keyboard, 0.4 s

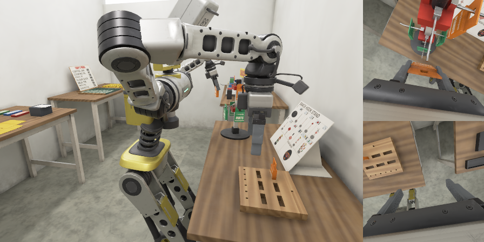R 175 207 486, 0 100 0, -22 0 -97, 110. L 229 228 1390, 35 94 1, 2 0 -100, 59. Base. Camera 1277, 0 31 95, 100 1 0

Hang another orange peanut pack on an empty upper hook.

L> d11 f1 w1 x2
